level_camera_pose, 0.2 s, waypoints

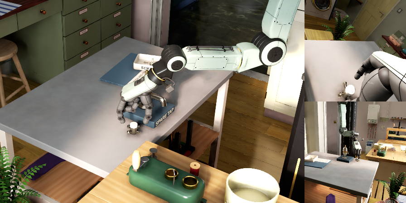R -19 972 1456, 0 100 0, -100 0 -1, 38, tips 19 16 149, 20 95 150, 8 52 89, -13 49 80. Base. Camera 1029, 2 52 85, 100 -5 0
R495743614500600500400500499038t500500500i500500500m500500500r500500500 B500500500

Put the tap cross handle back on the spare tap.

R495748614500600500400500499032t500504500i500495500r500500499
